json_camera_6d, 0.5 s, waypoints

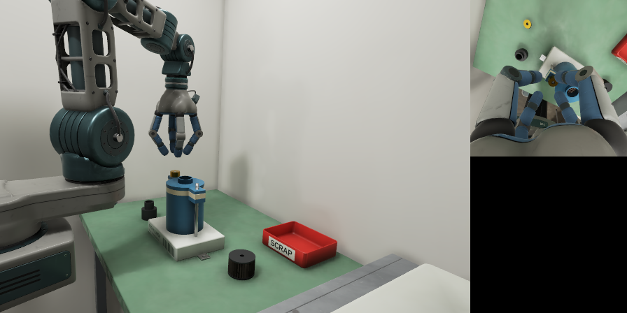R -161 -20 852, -5 98 19, 36 20 -91, 39, tips 0 -29 157, 28 0 157, 0 29 157, -29 0 158. Base. Camera 375, 5 -98 -19
{"arm": {"position": [-0.161, -0.020, 0.852], "rotation": [0.934, -0.027, 0.357, 0.356, 0.196, -0.914], "gripper": 0.039, "thumb": [0.000, -0.029, 0.157], "index": [0.028, 0.000, 0.157], "middle": [0.000, 0.029, 0.157], "ring": [-0.029, 0.000, 0.158]}, "base": [0.000, 0.000, 0.000]}

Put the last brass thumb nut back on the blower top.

{"arm": {"position": [-0.174, 0.035, 0.934], "rotation": [0.153, -0.181, 0.972, 0.987, 0.076, -0.141], "gripper": 0.039, "thumb": [0.000, -0.028, 0.157], "index": [0.029, 0.000, 0.157], "middle": [0.000, 0.029, 0.157], "ring": [-0.029, 0.000, 0.158]}, "base": [0.000, 0.000, 0.000]}
